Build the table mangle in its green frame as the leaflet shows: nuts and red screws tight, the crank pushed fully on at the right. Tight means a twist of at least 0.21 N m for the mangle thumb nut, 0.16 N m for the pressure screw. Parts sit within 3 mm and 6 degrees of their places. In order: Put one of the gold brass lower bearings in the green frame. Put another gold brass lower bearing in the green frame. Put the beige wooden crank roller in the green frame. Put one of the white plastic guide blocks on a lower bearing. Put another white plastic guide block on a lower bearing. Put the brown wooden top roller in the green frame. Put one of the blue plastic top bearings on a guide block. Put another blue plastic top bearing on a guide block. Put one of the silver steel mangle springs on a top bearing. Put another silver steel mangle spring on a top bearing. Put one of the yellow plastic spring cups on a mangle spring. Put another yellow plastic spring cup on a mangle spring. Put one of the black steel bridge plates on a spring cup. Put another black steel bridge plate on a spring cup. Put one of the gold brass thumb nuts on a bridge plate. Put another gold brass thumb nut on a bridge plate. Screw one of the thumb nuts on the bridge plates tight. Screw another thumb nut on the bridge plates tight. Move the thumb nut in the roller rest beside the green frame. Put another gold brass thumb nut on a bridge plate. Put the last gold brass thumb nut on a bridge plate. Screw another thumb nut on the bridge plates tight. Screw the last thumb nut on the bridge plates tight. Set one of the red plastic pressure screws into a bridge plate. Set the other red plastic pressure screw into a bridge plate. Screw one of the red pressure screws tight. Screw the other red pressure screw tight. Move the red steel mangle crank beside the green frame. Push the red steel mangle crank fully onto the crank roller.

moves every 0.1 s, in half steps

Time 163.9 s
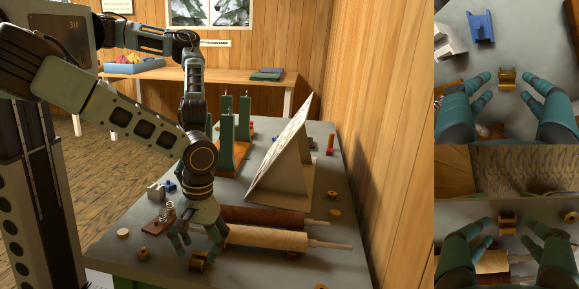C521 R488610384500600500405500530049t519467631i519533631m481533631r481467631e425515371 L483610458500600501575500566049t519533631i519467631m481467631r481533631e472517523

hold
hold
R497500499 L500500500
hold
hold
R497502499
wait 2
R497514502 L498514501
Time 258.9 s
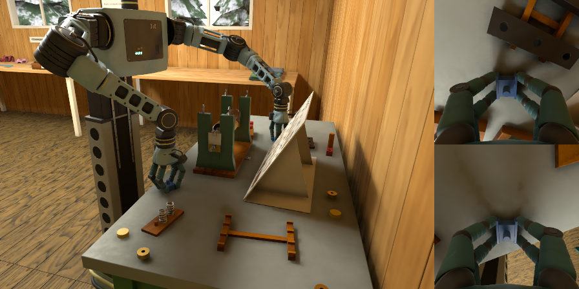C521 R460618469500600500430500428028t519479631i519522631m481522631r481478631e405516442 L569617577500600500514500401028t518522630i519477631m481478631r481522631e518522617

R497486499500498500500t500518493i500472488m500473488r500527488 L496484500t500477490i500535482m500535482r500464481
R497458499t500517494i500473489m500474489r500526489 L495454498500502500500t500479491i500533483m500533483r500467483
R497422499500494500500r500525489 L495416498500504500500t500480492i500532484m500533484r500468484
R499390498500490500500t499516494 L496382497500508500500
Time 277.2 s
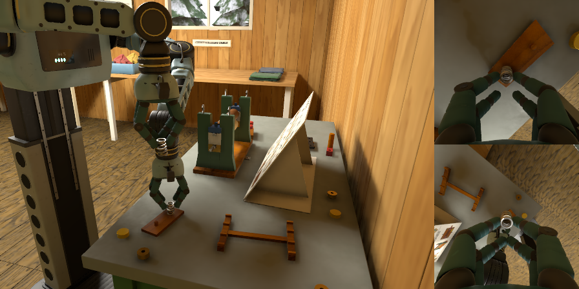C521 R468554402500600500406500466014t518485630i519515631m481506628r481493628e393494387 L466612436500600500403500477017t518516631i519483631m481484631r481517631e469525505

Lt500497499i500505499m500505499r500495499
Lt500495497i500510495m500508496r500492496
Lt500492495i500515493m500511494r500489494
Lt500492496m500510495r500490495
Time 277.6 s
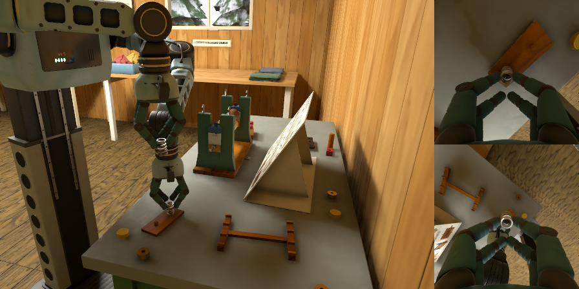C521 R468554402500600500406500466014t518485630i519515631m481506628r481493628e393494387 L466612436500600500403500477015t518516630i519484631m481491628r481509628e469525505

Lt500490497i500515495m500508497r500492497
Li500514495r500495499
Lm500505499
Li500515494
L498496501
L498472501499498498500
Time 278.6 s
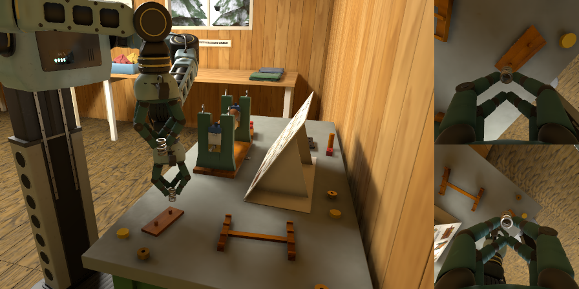C521 R468554402500600501406500466014t518485630i519515631m481506628r481493628e393494387 L467602437501600500403501476014t518515631i519484631m481494628r481507628e474518509

L575402572501484502500
L588400583501482502500
L593400588501482502500
Re501498502 L594402589503480501500e525442594
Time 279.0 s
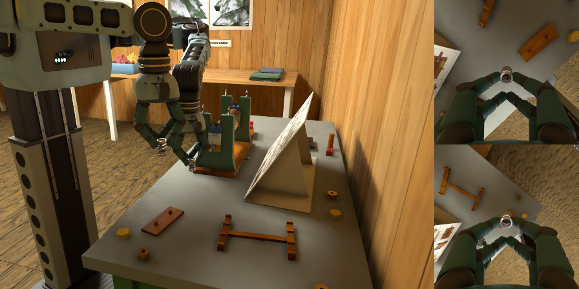C521 R468554402500600501406500466014t518484631i519515631m481506628r481493627e393494387 L482583450501600499406500466014t518515631i519484631m481494628r481507628e481508524

L595404591503480501500
L595404591503480501500
L595404591501480502500
L598404592503482501500
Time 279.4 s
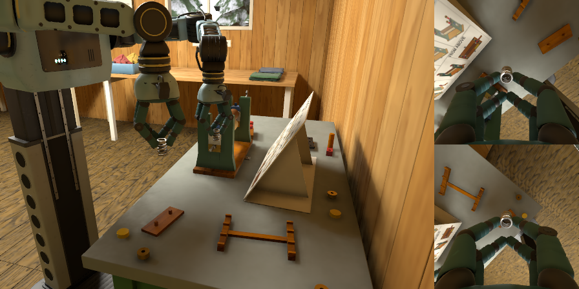C521 R468554402500600501406500466014t518484631i519515631m481506628r481493627e393494387 L498567465500600499410500456014t518515631i519484631m481494628r481507628e483500540

L594408589502482499500
L584418579502486499500
L569432565502490499500
L542458543
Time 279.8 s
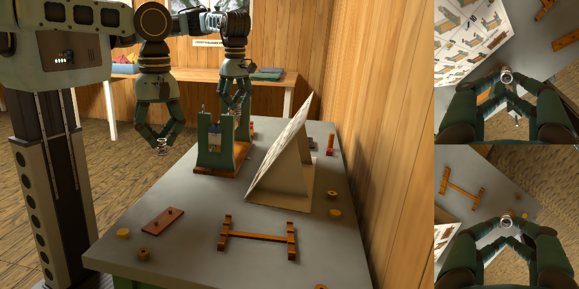C521 R468554402500600500406500466014t518484631i519515631m481506628r481493627e393494387 L513553479501600499415500448014t518515631i519484631m481494628r481507628e483496550

hold
L505494509500498500500
L501498502500498500500
L498500501
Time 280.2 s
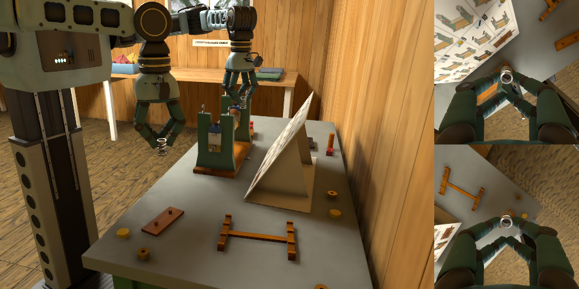C521 R468554402500600500406500466014t518484631i519515631m481506628r481493627e393494387 L515550481500600500415500447014t518515631i519484631m481494628r481507628e482495551

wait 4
L497502499
hold
hold
hold
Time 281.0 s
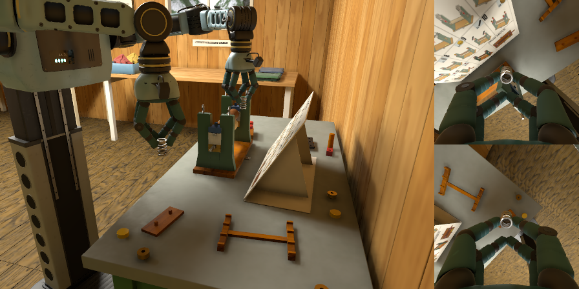C521 R468554402500600500406500466014t518484631i519515631m481506628r481493627e393494387 L515550481500600500415500447014t518515631i519484631m481494628r481507628e482495550

B500500501
B501500508
B503500521
B505499536
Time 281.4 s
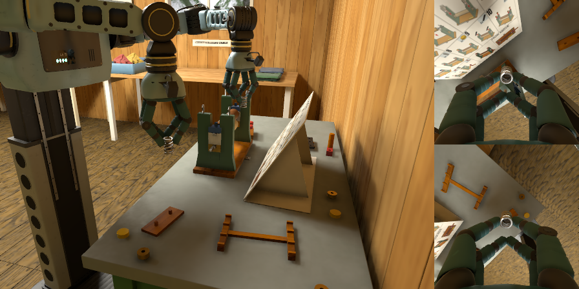C521 R473554405500600501408501462014t518484631i519515631m481506628r481493627e397494388 L516550486500600500418500443014t518515631i519484631m481494628r481507628e481495553

B507499549
B508500560
B510500569
R497502499 B510499574
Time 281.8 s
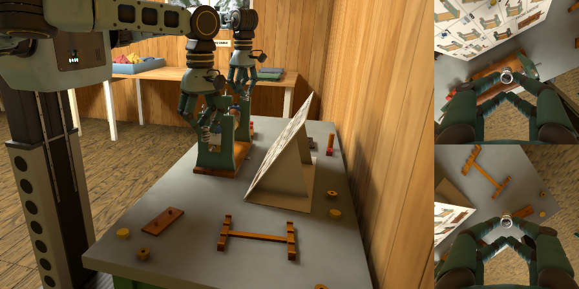C521 R492554424500600500416500446014t518484631i519515631m481506628r481493627e418494392 L520550512500600500429500429014t518515631i519484631m481494628r481507628e474495569

B510499575
B510500573
B509500568
B508500559
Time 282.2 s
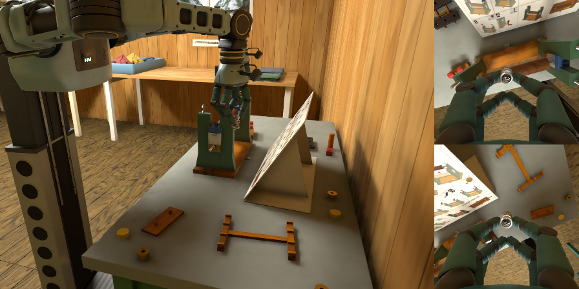C521 R509554449500600500429500430014t518484631i519515631m481506628r481493627e444494403 L518550541500600500446500416014t518515631i519484631m481494628r481507628e461495588

B507499548
B505499535
B502500520
hold
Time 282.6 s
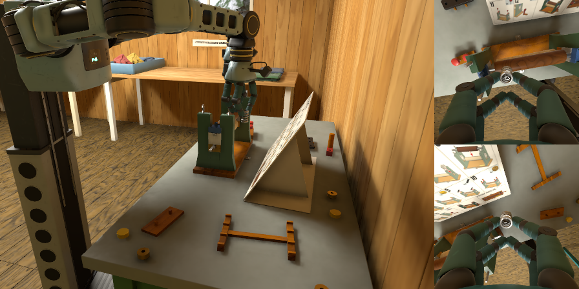C521 R514554460500600500436500424014t518484631i519515631m481506628r481493627e456494410 L515550552500600500453500412014t518515631i519484631m481494628r481507628e452495596

hold
hold
hold
hold
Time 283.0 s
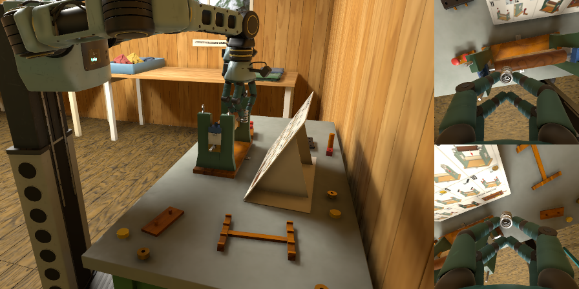C521 R514554460500600500435500424014t518484631i519515631m481506628r481493627e456494411 L515550552500600500453500412014t518515631i519484631m481494628r481507628e452495596

hold
R483492528500494500500 L497492523500496500500
R471484558500488500500 L499484547500490500500
R454474593500478500500 L499478576500484500500
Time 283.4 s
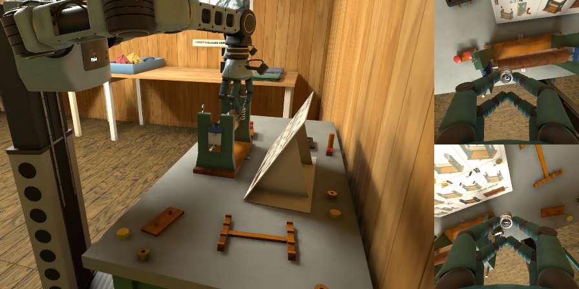C521 R511553465500600501439500421014t518484631i519515631m481506628r481493627e456494412 L515549557500600500456500410014t518515631i519484631m481494628r481507628e451495598

R443468615500470500500 L497476593500478500500
R436466626500464500500 L496484592500478500500
R432468628500462500500 L498496577500480500500
R435476624500462500500 L498522549500486500500
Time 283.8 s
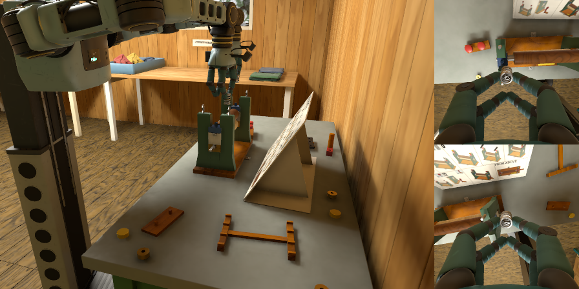C521 R501547486500600500456500410014t518484631i519515631m481506628r481493627e458491421 L515546571500600500467500405014t518515631i519484631m481494628r481507628e446495603

R440486614500466500500 L499544526500490500500
R456508585500474500500 L499558510
R470530553502482499500 L497558504
R484554525 L497542499502498499500
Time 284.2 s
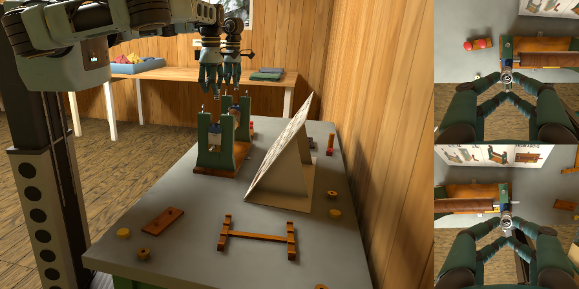C521 R494549500500600500470500405014t518484631i519515631m481506628r481493627e460491431 L515555574500600500470500405014t518515631i519484631m481494628r481507628e445498605

R492564511
R497552502
L497502499500500500500
R497510499500500500500
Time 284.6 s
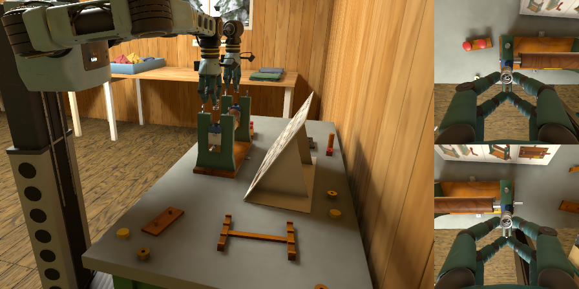C521 R493556501500600500471500404014t518484631i519515631m481506628r481493627e461494432 L515557573500600500471500404014t518515631i519484631m481494628r481507628e445499605

hold
hold
Lt500492497m500494502r500506502
Lm500495502
hold
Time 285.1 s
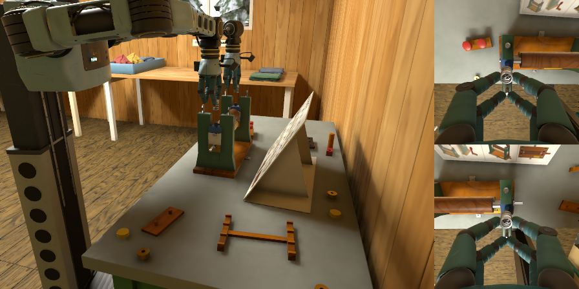C521 R493557501500600500471500404014t518484631i519515631m481506628r481493627e461495432 L515557573500600500471500404014t518515631i519484631m481491629r481509629e445499605

Lm500496501r500505501
Lm500496501r500504501
Lr500504501
Lm500496501r500504501
hold
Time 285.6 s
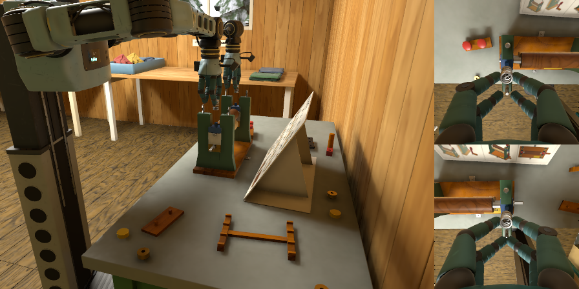C521 R493557501500600500471500404014t518484631i519515631m481506628r481493627e461495432 L515557573500600500471500404014t518515631i519484631m481486631r481516631e445499605

hold
Ri500486494m500506502r500494502
hold
Rr500494502
Rm500505502r500494502
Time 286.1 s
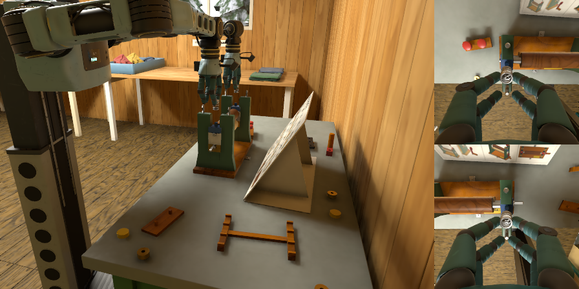C521 R493557501500600500471500404014t518484631i519515630m481510629r481489629e461495432 L515557573500600500471500404014t518515631i519484631m481484631r481517631e445499605

Rm500505501r500495501
Rr500495501
Rm500504501r500495501
hold
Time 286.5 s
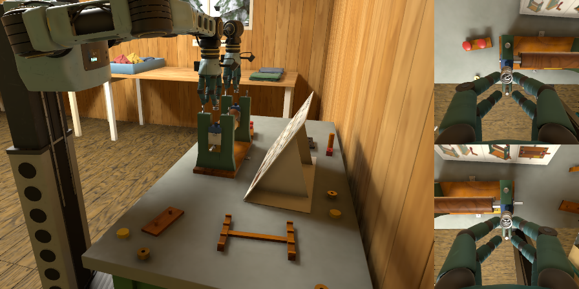C521 R493557501500600500471500404014t518484631i519515630m481515630r481483630e461495432 L515557573500600500471500404014t518515631i519484631m481484631r481517631e445499605

hold
R497510499 L499508498
R499520498 L501518497
R499538498 L501536497
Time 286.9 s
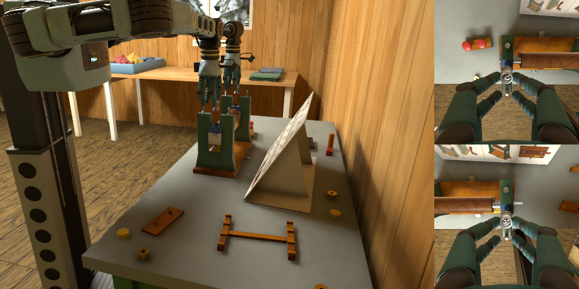C521 R493558501500600500471500404014t518484631i519515630m481517631r481481631e461495432 L515558573500600500471500404014t518515631i519484631m481484631r481517631e446499604

R500550500 L502550499
R500554500 L500554500
R498550501 L500550500
R497544499 L497542499
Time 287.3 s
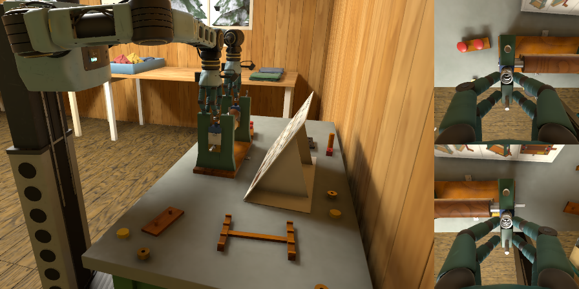C521 R494566501500600500471500404014t518484631i519515630m481517631r481481631e461499433 L516566573500600500471500404014t518515631i519484631m481484631r481517631e447502604

R497536499 L496536497
R497526499m500503499r500496500 Lm500498499r500503499
L497516499m500498499
Lm500498499
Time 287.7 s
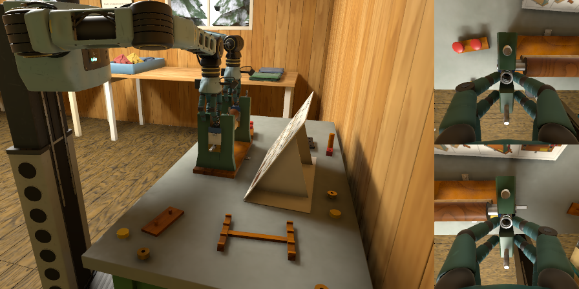C521 R494571501500600500471500404014t518484631i519515630m481520631r481478631e462501433 L516571573500600500471500404014t518515631i519485631m481481631r481520631e447504604

Rm500504500r500496500 Lm500498499r500504500
Rm500505500r500496500 Lm500496500r500505501
Rm500505501r500496500 Lm500495500r500506501
hold
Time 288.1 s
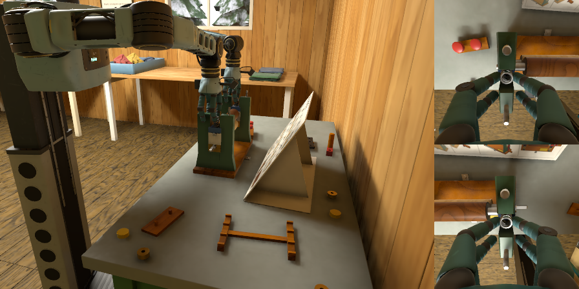C521 R494571501500600500471500404014t518484631i519515630m481524631r481474631e462501433 L516571573500600500471500404014t518515631i519485631m481477631r481525631e447504604

hold
L500500500e501490497
Le502494499
hold
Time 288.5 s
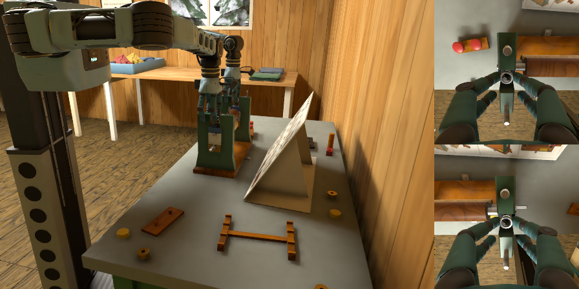C521 R494571501500600500471500404014t518484631i519515630m481526631r481473631e462501433 L516570573500600500471500404014t518515631i519485631m481475631r481527631e447503604

hold
hold
hold
Rt500506498i500489496m500503500r500498500 Lt500494498i500511496m500497500r500502500
R498500501t500502499i500496499m500501500r500499500 Lt500498499i500504499m500499500r500501500
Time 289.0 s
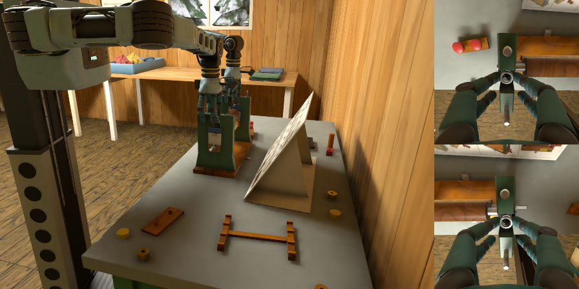C521 R494571501500600500471500404015t518484631i519515631m481527631r481472631e462501433 L516571573500600500471500404014t518515631i519484631m481474631r481528631e447503604

Rt500499500i500501500 L497498499t500501500i500499500
R498498501t500497500i500503500m500502500r500497500 Lt500503500i500497500m500498500r500503500
Rt500495500i500505500m500505500r500495500 Lt500505500i500495500m500495500r500505500
Rt500488500i500513500m500504500 Lt500512500i500488500
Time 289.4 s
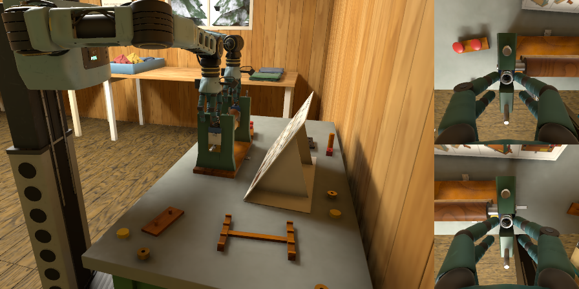C521 R494570501500600500471500404022t518480631i519518631m481529631r481469631e462501433 L516570573500600500471500404022t518519631i519481631m481471631r481531631e447503604

Rt500491500i500511500m500500499r500499500 Lt500510500i500490500m500499500r500501500
R499502498i500508500m500498500r500503500 Lm500502500r500497500
Rr500504500 Lt500502500r500496500
hold
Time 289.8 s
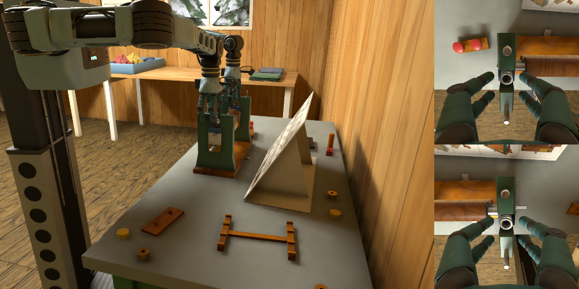C521 R494571501500600500471500404039t518472631i519528631m481529631r481470631e462501433 L516570573500600500471500404039t518528631i519472631m481471631r481530631e447503604

R497496499 L498494501
R497478499 L498466501
R497456499 L497434499
R497432499 L496410497500504500500
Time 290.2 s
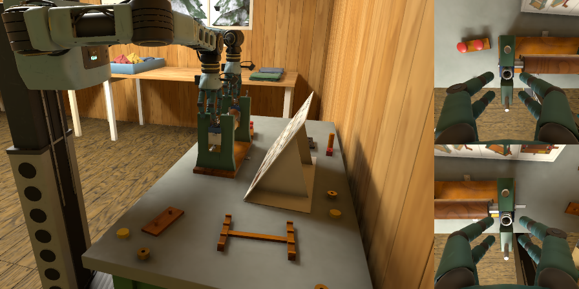C521 R494566501500600500471500404040t518472631i519528631m481528631r481472631e462499433 L516563573500600500471500404040t518528631i519472631m481472631r481529631e446502604

R499418498500502500500 L491406492500506500500
R503420496500506500500 L468422468500512500500
R509432488500512500500 L441446439500518500500
R526448469500520500500 L413470411501524502500
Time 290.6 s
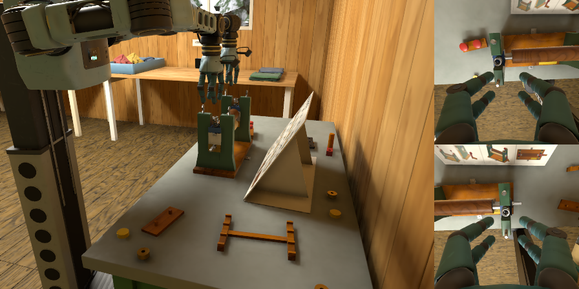C521 R494554500500600500468500405040t518472631i519528631m481528631r481472631e461493431 L512552568501600500465500406040t518528631i519472631m481472631r481528631e444497606

R544460448500526500500 L396486393501530502500
R562470431501530502500 L388496382499534503500e497492502
R569478422501532502500 L385502377499536503500e507488492
R563486428500526500500 L387504373499538503500
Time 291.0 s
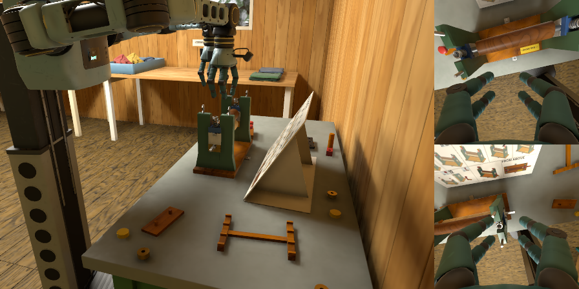C521 R504548490499600501453501412040t518472631i519528631m481528631r481472631e460492427 L495549550501600501449501414040t518528631i519472631m481472631r481528631e443496607

R550492442499520498500 L391508368499540503500
R530496464 L400506363499540503500
L408508357497542504500
L420506350497542502500e569486402
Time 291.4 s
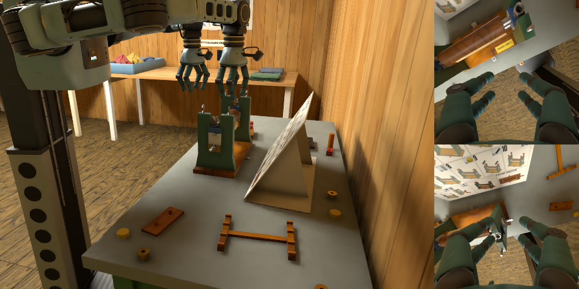C521 R510547483500600501445501416040t518472631i519528631m481528631r481472631e460492425 L478550527501600501430502428040t518528631i519472631m481472631r481528631e451494598

L431510346497544502500e569490383
R497500499500500500500 L443524346498542501500e564496370
L452546350498542501500e555512366
L460580369498542501500
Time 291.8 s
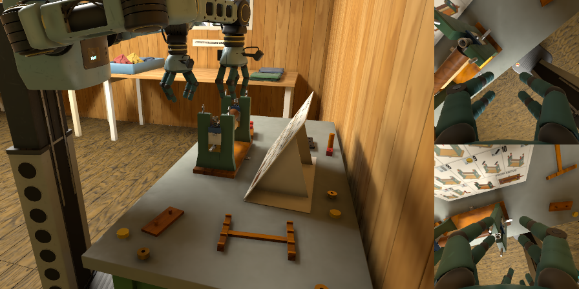C521 R511547482500600501445500416040t518472631i519528631m481528631r481472631e460492425 L468555499500600501413501450040t518528631i519472631m481472631r481528631e462493577

L468612394497540502500
L476640424496538500500
L483656450496536500500
L489666472497536499500
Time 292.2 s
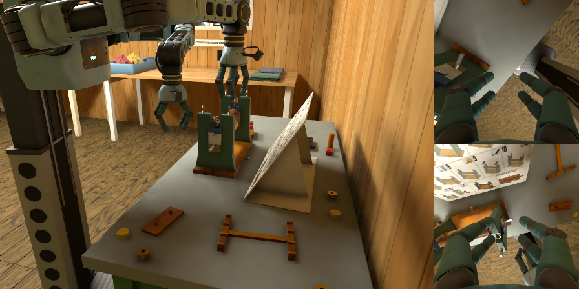C521 R511547482500600501445500416040t518472631i519528631m481528631r481472631e460491425 L464577486499600501404500470040t518528631i519472631m481472631r481528631e466503561

L492666486497534499500
R498502501 L494648494496528497500
L495622498496522497500
L497578502
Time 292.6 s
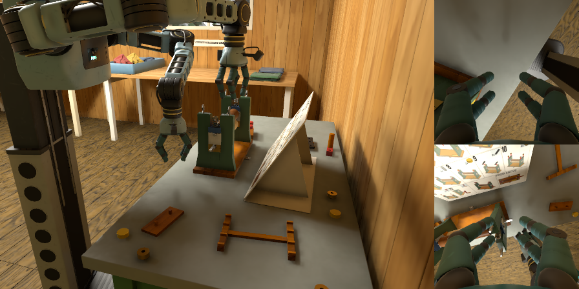C521 R511547482500600501445500416040t518472631i519528631m481528631r481472631e460491425 L464601485500600501401500486040t518528631i519472631m481472631r481528631e465516555

L497542502
hold
hold
hold
hold
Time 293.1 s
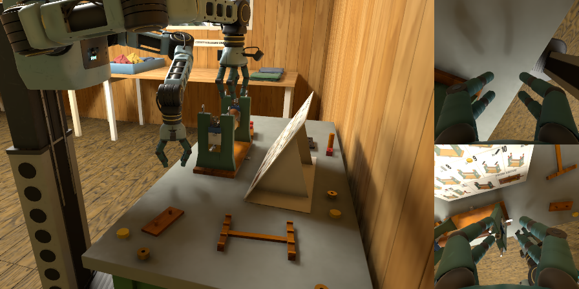C521 R511547482500600501445501416040t518472631i519528631m481528631r481472631e460491425 L463604485500600500401500487040t518528631i519472631m481472631r481528631e465519555

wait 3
L498502501
hold
hold
B499497498
B496488490
B491475480
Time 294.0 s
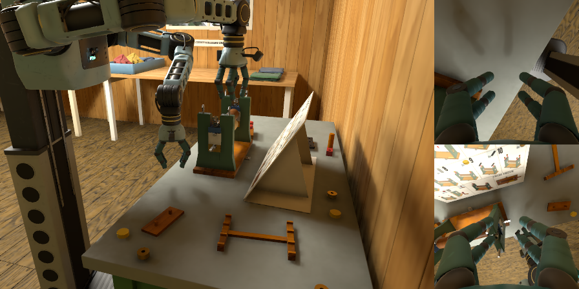C521 R510547478500600500444500417040t518472631i519528631m481528631r481472631e458491423 L462604481500600499401500489040t518528631i519472631m481472631r481528631e465519552

B486462470
B482452462
B479446456
B478443454
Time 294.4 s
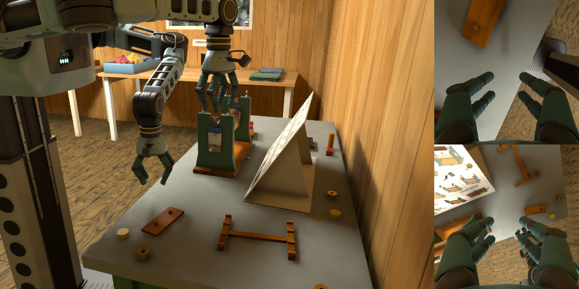C521 R497547442500600501435500424040t518472631i519528631m481528631r481472631e442491396 L450604450500600500400500500040t518528631i519472631m481472631r481528631e462519524

B478444455
B480449459
B484458465
B488468474
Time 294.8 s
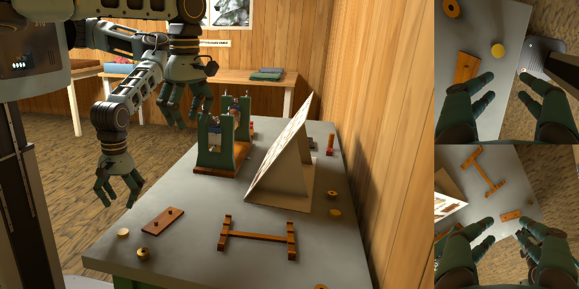C521 R480547408500600501426501432040t518472631i519528631m481528631r481472631e419491368 L435604422500600500401500512040t518528631i519472631m481472631r481528631e455519493

B493481484
hold
hold
hold
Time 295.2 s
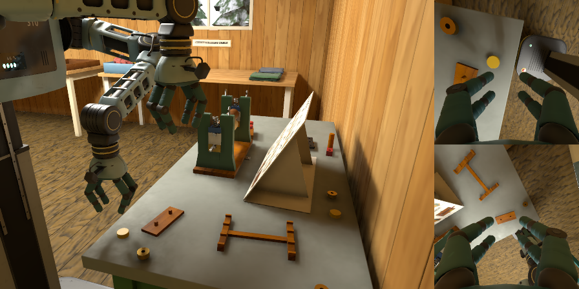C521 R478547405500600501425500434040t518472631i519528631m481528631r481472631e414492362 L434604419500600500401500514040t518528631i519472631m481472631r481528631e453519486

hold
hold
L514520492500490500500
L531538485500482500500
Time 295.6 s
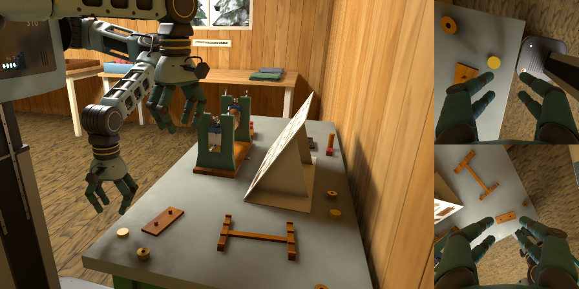C521 R478547405500600501425500434040t518472631i519528631m481528631r481472631e414492362 L434606418500600500401500511040t518528631i519472631m481472631r481528631e453519486

L538554481502482499500
L533554481502488499500
L519540489
L509520495499496498500
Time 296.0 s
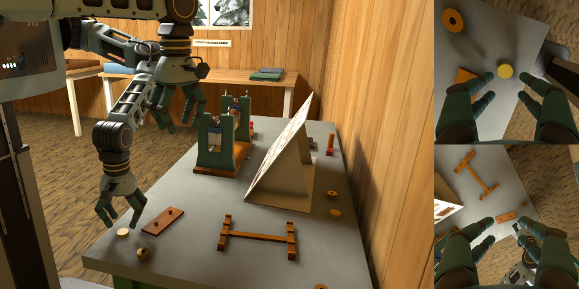C521 R478547404500600501425500434040t518472631i519528631m481528631r481472631e414492362 L440614416500600501400500504040t518528631i519472631m481472631r481528631e450524483

hold
hold
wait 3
L499502498
L498502497
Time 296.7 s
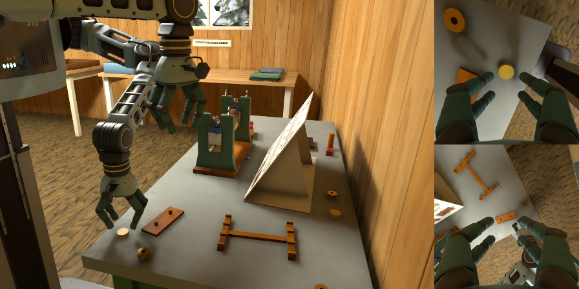C521 R478547405500600501425500434040t518472631i519528631m481528631r481472631e414492362 L440614416500600500400500503040t518528631i519472631m481472631r481528631e450524483

hold
hold
hold
L501512502498502501500
